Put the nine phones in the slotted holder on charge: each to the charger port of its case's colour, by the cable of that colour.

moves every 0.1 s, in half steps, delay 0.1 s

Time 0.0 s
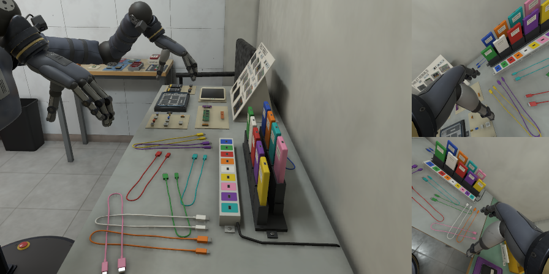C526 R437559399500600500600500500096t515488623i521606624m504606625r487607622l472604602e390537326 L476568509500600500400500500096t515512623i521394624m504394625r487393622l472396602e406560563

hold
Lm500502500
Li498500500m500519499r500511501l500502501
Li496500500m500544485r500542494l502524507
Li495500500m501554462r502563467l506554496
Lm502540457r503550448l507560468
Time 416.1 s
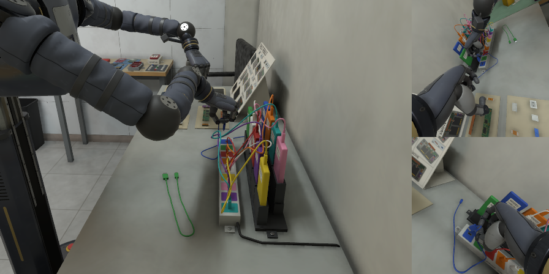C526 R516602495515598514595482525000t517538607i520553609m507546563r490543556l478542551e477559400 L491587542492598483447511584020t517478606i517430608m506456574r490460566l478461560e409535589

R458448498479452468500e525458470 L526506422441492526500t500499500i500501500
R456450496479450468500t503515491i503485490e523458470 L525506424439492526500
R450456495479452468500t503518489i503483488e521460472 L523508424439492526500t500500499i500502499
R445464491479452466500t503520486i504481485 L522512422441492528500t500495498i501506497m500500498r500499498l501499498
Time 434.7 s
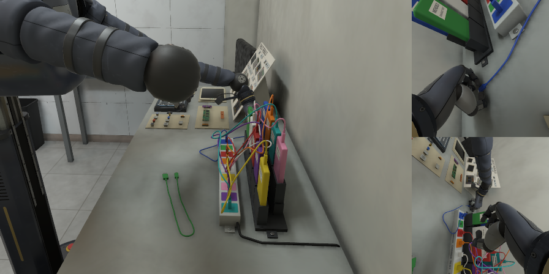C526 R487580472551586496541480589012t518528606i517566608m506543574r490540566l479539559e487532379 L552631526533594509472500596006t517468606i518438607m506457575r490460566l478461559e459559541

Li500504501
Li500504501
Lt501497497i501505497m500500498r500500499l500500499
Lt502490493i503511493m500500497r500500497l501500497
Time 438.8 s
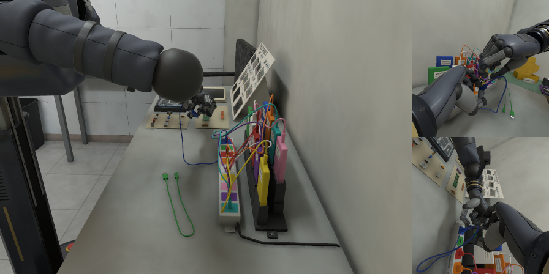C526 R492589489554584507527475593005t518532606i518562608m506543574r490540566l479539559e487537388 L493596488479548415424547545001t518465607i519442608m506455563r490457555l478458551e413573565

Rt500501499i500498499m500500501r499500500l500499500e498510504
R500504502t501506498i501495498m500500499r500500498l500500499
Rt499498502i499504502m500500501r500500501l500500501
hold
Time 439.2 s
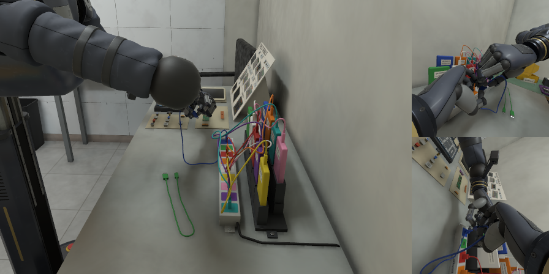C526 R492592490554584508526474593000t518536604i519557606m506543573r490540565l479539559e487539389 L493596489479548415424547545001t518465607i519442608m506455563r490457555l478458551e413573565

Ri499504502
hold
Ri500499500
Rt500505500i500495500
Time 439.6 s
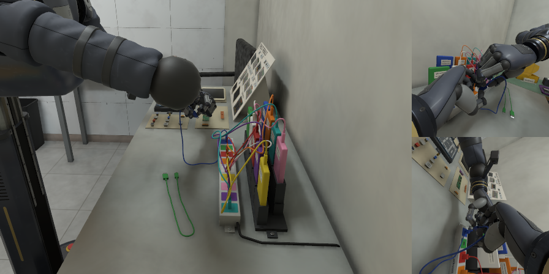C526 R492592490554584508526474593004t517533606i518561608m506543574r490540566l479539560e487539389 L493596489479548415424547545001t518465607i519442608m506455563r490457555l478458551e413573565

R502498498i501495500
Ri501495500
R502500500t501497500i501495500
Rt500496500i500495500
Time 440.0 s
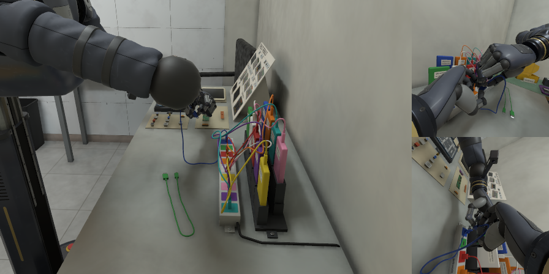C526 R492591490554584508526474593000t517536607i519555608m506543574r490540566l479539560e487539388 L493596489479548415424547545001t518465607i519442608m506455563r490457555l478458551e413573565

Rt501502498i501496498r500500499
Rt501514492i502489491m500500498r500500497l500500498 Lt500492496
Rt503522486i504483485m500500497
Rt503525484i504479483m500500497r500500497l501500497
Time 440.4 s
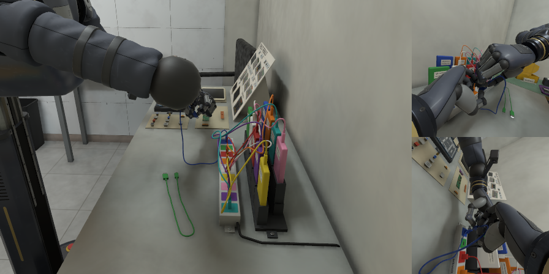C526 R492592490554584508526474593000t518536606i520553608m506543572r490540564l479539558e487539388 L493596489479548415424547545002t518465607i519442608m506455563r490457555l478458551e413573565

Rm500500497r500500497
Rt504525483i505478482m500500497r500500497l501501497 Lt500496498i500504498
Rt504525482i505477481m500500497r500500497 L500498500t500501500i500499500
Rm500500497r500500497l500500498 L500498502t500502500i500498500
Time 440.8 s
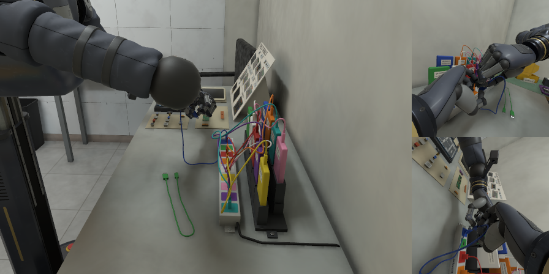C526 R492591490554584508526474593000t517536607i519553609m506543568r490540560l479540555e487539388 L493596489479548415424547545002t518465607i518442608m506455563r490457555l478458551e413573565

Rm500500497r500501497l500500498 L501498506t500503501i500497500
R510490497 L508496519t500506501i499494500m500500501r500501501l500500501
R527476495t505525482i506477481m500500497r500501498l500501498 L515490536t499512500i498487500m500501505r500502504l500502504
R549460491502506502500 L521486550t497517503i497481503m500502507r500504505l500501503
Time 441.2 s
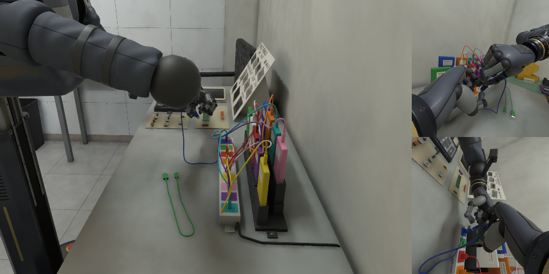C526 R495589489554583508526474593000t517537606i519552608m506543565r491541558l479540553e487537387 L495595493479548415424547545012t518472608i518435608m506455564r490458557l478459552e413572566

R565448488503514506500e510452483 L524484559t497518510i498479513m500502508r500502506l501502505
R571442489505528513500i506477480m500502499r499501499l500501499 L524482561506502497500t498514512m500500506l500500503
R571442489508542519500 L520480558517504492500t498508508i499493507r500500502l500500503e519464528
R565446490510550523500 L512480559530506485500i500498501m500499502r500500502l500500502
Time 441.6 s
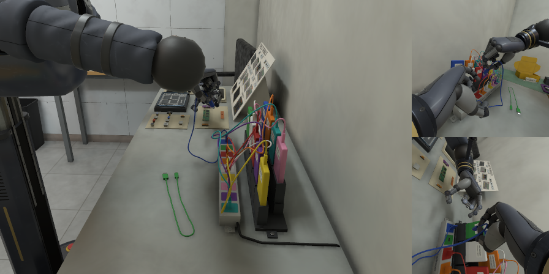C526 R509578486548588501546474585000t517537607i519552609m506545563r490542556l478542551e489528386 L500591505479553418426546548042t514491619i515413621m506456573r490460563l478460557e417568570

R563450490510554525500 L504480563540508478500t500502501r500500502
R561454492510554525500e507478535 L492480562545510474500t501502500m500500501r500500502l501500501
R561460492510554525500 L482482559547510474500r500500502l501500501
R565466492510556523500 L474488556547508474500
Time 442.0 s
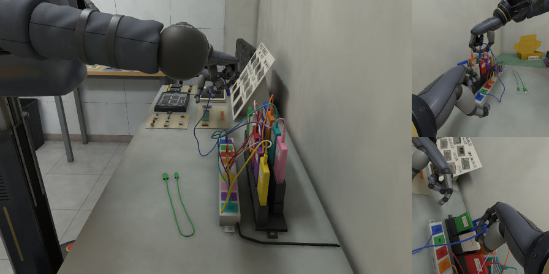C526 R522569484529595493579480558000t517537607i519552609m506545563r490542556l478542551e490524392 L499589519486579440437540567045t515494620i515412621m506456574r490460565l479460558e415556579

R567474490508556525500 L469488553547508476500l500501501
R571480491508554525500 L465490549542508478500
R577488489510554523500 L465494547536508481500
R579500492510550521500 L472496539527506487500
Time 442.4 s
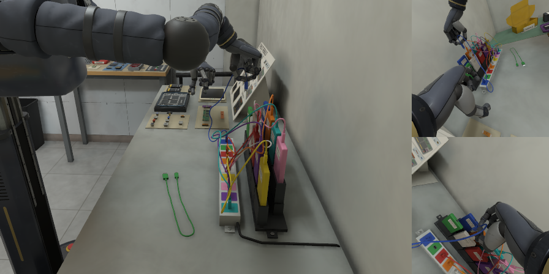C526 R536564482507599492598495520000t517537607i519552609m506545563r490542556l478542551e490523401 L492587531498595467447527580045t515494620i515412621m506456574r490460566l478461560e407544586

R577510491508542519500e497492554 L479496530517504492500
R561522492505530513500 L488498519509502495500
R539532494502516504500
R518534496500506500500 L498500500
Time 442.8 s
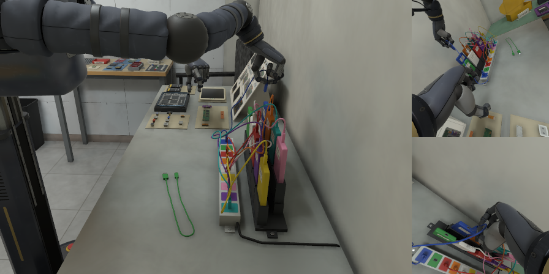C526 R548569481495600496600505497000t517537607i519552609m506545563r490542556l478542551e490524411 L490587536502597476450522584045t515494620i515412621m506456574r490460566l478461560e403538589

R508526497
R502516500
R500508500
R500504500
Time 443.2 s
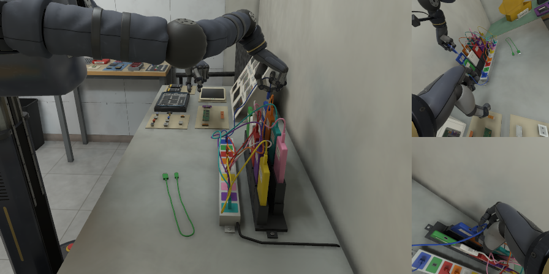C526 R549573481495600496600504497000t517537607i519552609m506545563r490542556l478542551e489526411 L490587536502597476450522583045t515494620i515412621m506456574r490460566l478461560e403538589

hold
hold
R498500500502500500500
R498502500505502494500
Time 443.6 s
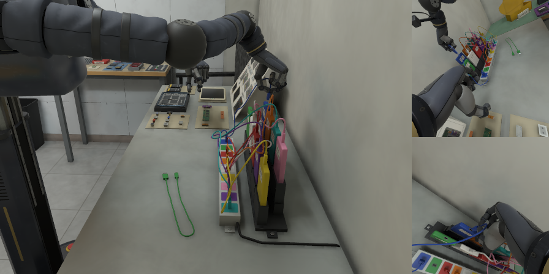C526 R549573481496600496600504497000t517537607i519552609m506545563r490542556l478542551e489526411 L490587536502597475450522583045t515494620i515412621m506456574r490460566l478461560e403538589

R498506500507506489500
R496508500509506487500
R496506498509506489500
R498508498507504493500
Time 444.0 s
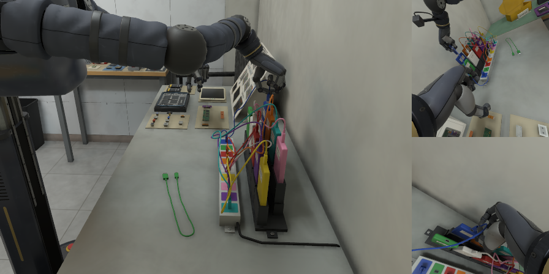C526 R549574481504600502600496493000t517537607i519552609m506545563r490542556l478542551e489528407 L490587536502597475450522583045t515494620i515412621m506456574r490460566l478461560e403538589

R500510500
R500512500
R498512500
R498514500
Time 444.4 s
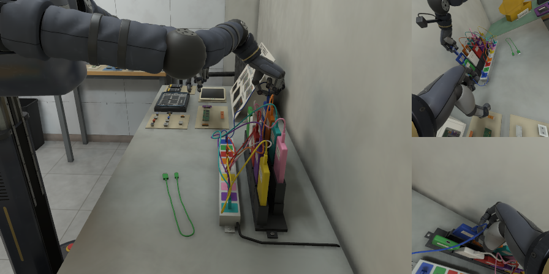C526 R549576481506600503600495492000t517537607i519552609m506545563r490542556l478542551e489530406 L489587536502597475450522583045t515494620i515412621m506456574r490460566l478461560e403538589

R498518500
R500518500
R500518500
hold
hold
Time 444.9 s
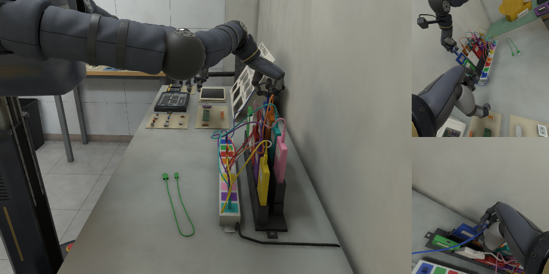C526 R549576481506600504599494492000t517537606i519552608m506545563r490542556l478542551e489530406 L489587536502597476450522583045t515494620i515412621m506456574r490460566l478461560e403538589

R498522500
R498526500
R498530500
R498528500
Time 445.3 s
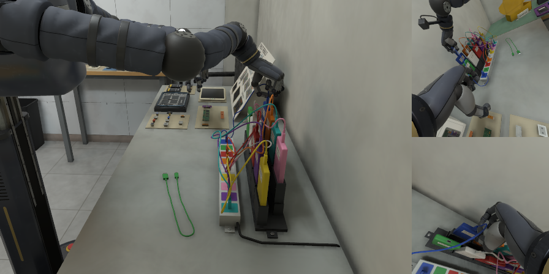C526 R549577481506600504599494492000t517537606i519552608m506545563r490542556l478542551e489531406 L489587536502597475450522583045t515494620i515412621m506456574r490460566l478461560e403538589

hold
hold
hold
R498524500t504523485i505480484m500500501r500501500
R498522500t502512493i502491492m500498503r500500503l501499503
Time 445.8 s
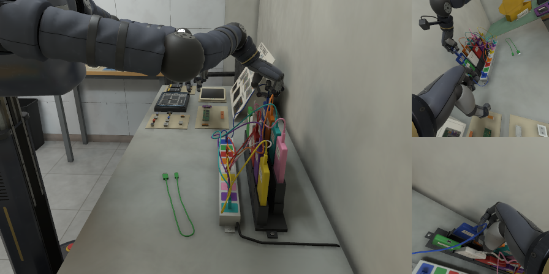C526 R549577481506600504599494492000t517537606i519552608m506545563r490542556l478542551e489531406 L489587536502597476450522583045t515494620i515412621m506456574r490460566l478461560e403538589

R500520500t501497499i500506499m500499506r500498508l501498507
Rt500491502i498512500m500500506l500498505
R500514500t500489504i498512502m500500506r500500504
R498506500t501489504i498510502m500500506r500500502l500500502
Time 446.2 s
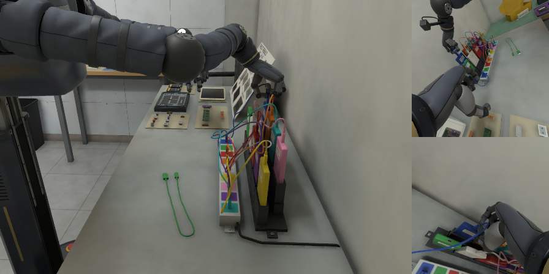C526 R549578481506600504600495492004t517535603i518563607m507544570r490540564l478539557e489531406 L489587536502597475450522583045t515494620i515412621m506456574r490460566l478461560e403538589

R498496498t501490505i499502501r500500502e502488496
R500476496t500499500i500499500m500500502
R497460492t500502499r500500501l501500501
R489452489
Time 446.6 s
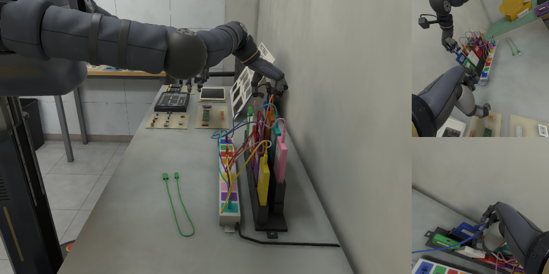C526 R548575480505600503600495492012t518528607i518565608m507544574r490540566l478540559e489529405 L490587536502597475450522583045t515494620i515412621m506456574r490460566l478461560e403538589

R483446484
R476448482500496500500t500501500
R465464485498478500500
R455486488498458500500
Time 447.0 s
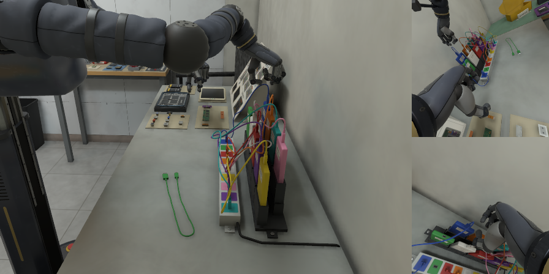C526 R543565477506600503600495498010t518529606i518565608m507544574r490540566l479539559e490525398 L490587536502597475450522583045t515494620i515412621m506456574r490460566l478461560e403538589

R449496489498444500500e497500429
R447498489498436500500e493498425
R447498489498432502500
R449498491498430502500
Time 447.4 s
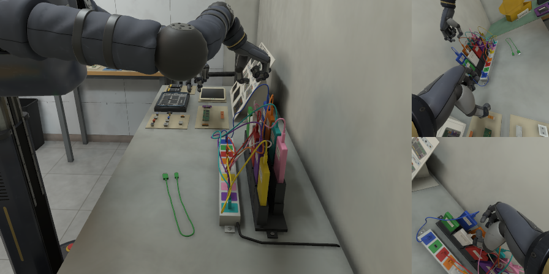C526 R532564475504600503591495542010t518529606i518565608m507544574r490540566l479539559e489525384 L490587536502597475450522583045t515494620i515412621m506456574r490460566l478461560e403538589

R453498491500430500500
R455498492500430500500
R457498492498432500500
R457498492498432500500
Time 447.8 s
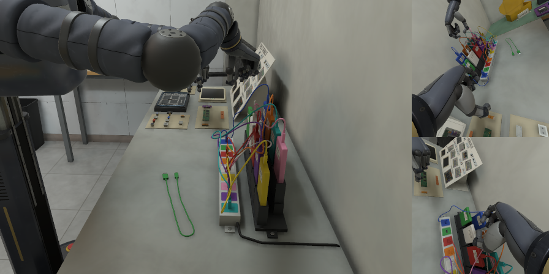C526 R521564473503600504553495584010t518529606i518565608m507544574r490540566l479539559e487526374 L490587536502597475450522583045t515494620i515412621m506456574r490460566l478461560e403538589

R456498494498430500500
R459498492498430500500
R457502492498430500500
R457504490500430500500e500506502
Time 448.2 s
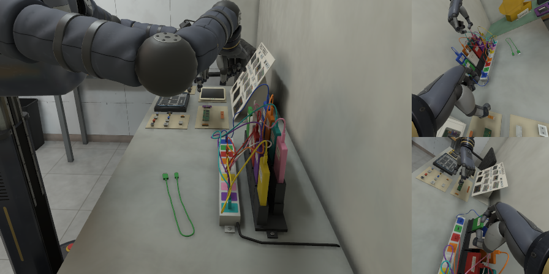C526 R513564471502600504512496599010t518529606i518565608m507544574r490540566l479539559e485528371 L490587536502597475450522583045t515494620i515412621m506456574r490460566l478461560e403538589

R457506490498430500500e503508512
R457510490498432500500e504514520
R455516490498430500500e504518524
R457520488498430500500e505516529
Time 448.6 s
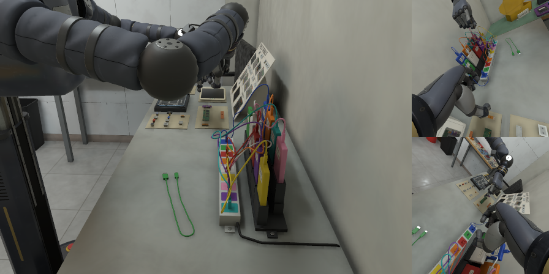C526 R503566469500600503462497592010t518529606i518565608m507544574r490540566l479539559e486530374 L490587536502597475450522583045t515494620i515412621m506456574r490460566l478461560e403538589

R459526486498430500500e505514531
R461532484498432500500
R462538482498432500500
R464546482498432500500
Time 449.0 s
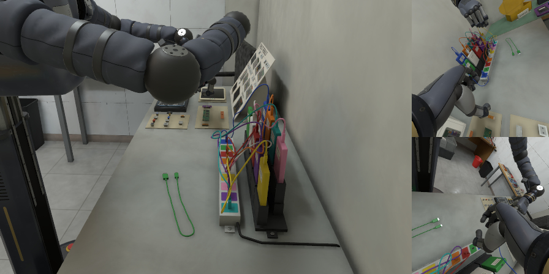C526 R495572466499600502422498562010t518529606i518565608m507544574r490540566l479539559e487534381 L490587536502597475450522583045t515494620i515412621m506456574r490460566l478461560e403538589

R464552480498432498500
R462560478498432498500e499518526
R456566476498434500500e498520524
R450574473498436500500e494528520
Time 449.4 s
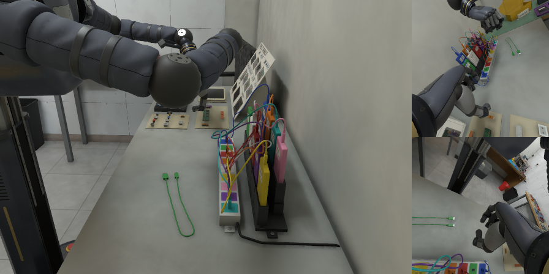C526 R486585461500600501402500517010t518529606i518565608m507544574r490540566l479539559e487538387 L490587536502597475450522583045t515494620i515412621m506456574r490460566l478461560e403538589

R445586470500444500500e489536509
R443596468500452500500
R451594471500468500500
R462584478500482500500
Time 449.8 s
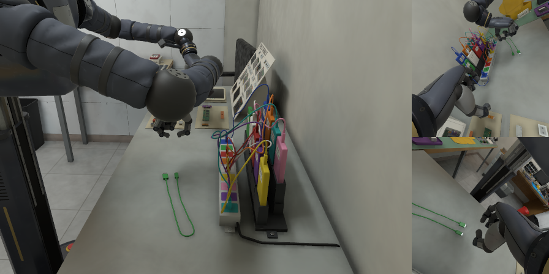C526 R475604455500600500402500482010t518529606i518565608m507544574r490540566l479539559e484547388 L490587536502597475450522583045t515494620i515412621m506456574r490460566l478461560e403538589

R475568488
R484552494500498500500
R490532497
R496516500
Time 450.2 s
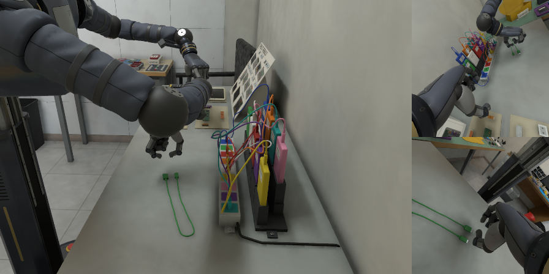C526 R471616453500600500402500479010t518529606i518565608m507544574r490540566l479539559e481553387 L490587536502597475450522583045t515494620i515412621m506456574r490460566l478461560e403538589

R498508500
hold
hold
hold
R500514500500498500500
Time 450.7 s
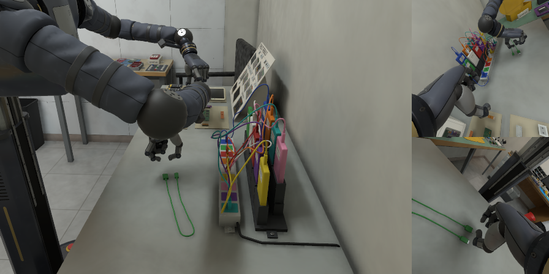C526 R471617453500600500402500479010t518529606i518565608m507544574r490540566l479539559e480553387 L490587536502597475450522583045t515494620i515412621m506456574r490460566l478461560e403538589

R498530500
R496546500498496500500
R496552500
R498548500e493514513
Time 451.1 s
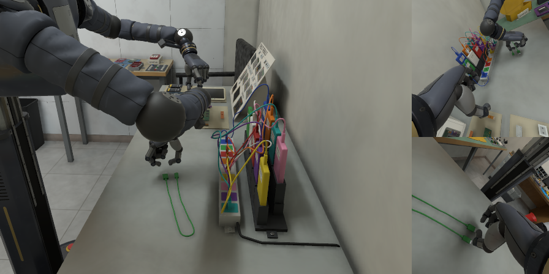C526 R470624453500600500403499477010t518529606i518565608m507544574r490540566l479539559e479557390 L490587536502597475450522583045t515494620i515412621m506456574r490460566l478461560e403538589

R498534500
R494518497
R488506497
R486502497
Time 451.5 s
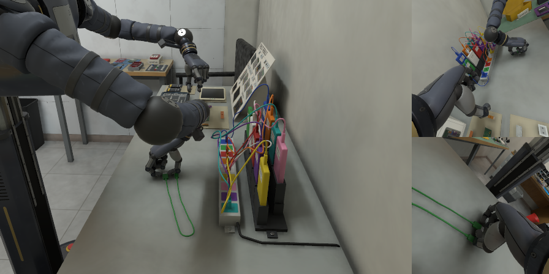C526 R469630453500600500403500477010t518529606i518565608m507544574r490540566l479539559e478558390 L490587536502597475450522583045t515494620i515412621m506456574r490460566l478461560e403538589

R486504497
R490506497
R494508497
R496508498
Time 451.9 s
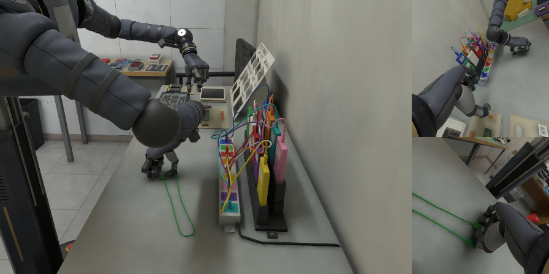C526 R467631453500600500403500477011t518529606i518565608m507544574r490540566l479539559e477559390 L490587536502597475450522583045t515494620i515412621m506456574r490460566l478461560e403538589

hold
Rt500501500
hold
Rt500505500i501496500 Lt501498498i500504494
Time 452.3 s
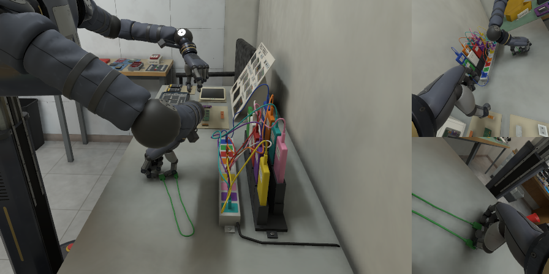C526 R467631453501600500403501477011t518529607i518565608m507544574r490540566l479539559e477559389 L489587536502597475450522583045t515494620i515412621m506456574r490460566l478461560e403538589

Ri501495500 Lt501490490i501512487
Rt500505500i500495500 Lt501488487i501512488
Rt500501500i500495500 Lt501490490i501510494
Rt501503498i501494497m500500499r500500499 Lt501492495i501508498
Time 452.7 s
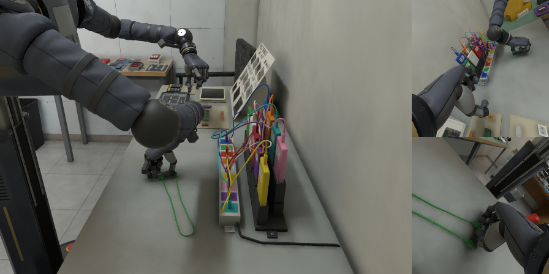C526 R467631452501600500403501477004t517533607i518561608m507544574r490540566l479539559e477559389 L489587536502597475450522583027t516483609i516425608m506456574r490460566l478461560e403538589

Rt501511493i502488493m500500497r500500497l500500497 Lt501496499i501505500
Rt502517490i503484490 Li500504500
Rm500500497r500500497 Lt500499500
Rt502518491i504483490m500500497r500500497l501501498 Lt500499500i500501500
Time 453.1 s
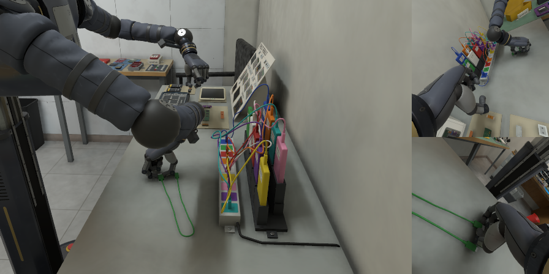C526 R467631453500600500403500477004t518533606i519560607m507544571r490540563l479540557e477559390 L490587536502597475450522583019t517478607i517432608m506456574r490460566l478461560e403538589

Rm500500497l501501498 Lt500499500i500501500
Rt501517491m500500497r500500497l500501498 Lt500496498i501504498m500500499r500499499l501500499
R502496500 L499498492t500497500i500500499m499500500r500499500l501500500
R500488500m500500497r500501497l500500498 L497494486502500498500i500499500m500500501
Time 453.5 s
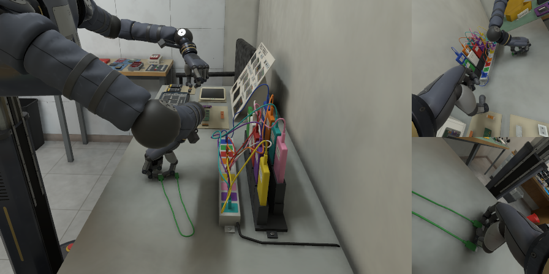C526 R467631452500600500403500477004t518533606i518560608m507544567r490540560l479541554e477559390 L490587536502597475450522583015t517475606i518435607m506456574r490460565l479461559e403538589

R500476500 L498492478503498494500m500500501r500500501
R500468500i504482489m500500497r500501498l500501498 L497490472503498492500
R500460500500508500500 L493488467503498490500
R500456500500518500500 L493488465503496488500
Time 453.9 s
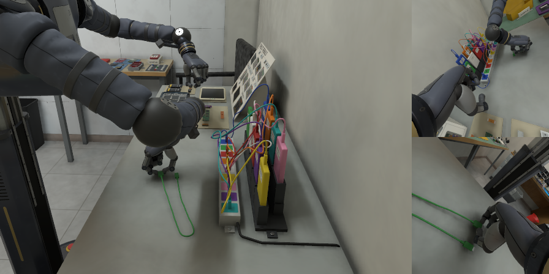C526 R467626453500600500403500477004t518533606i518560608m507544564r490541557l478541552e478557388 L489585531506597477450523583014t517474607i517433607m506456575r490460566l479461560e402537589

R502456500500534500500m500501499r499501499l500500499 L494488463503496488500
R502458502500548502500e498488456 L494488463503496488500
R504462504500560504500e495490449 L493490465505496488500
R507462507500566504500 L495490467505496486500
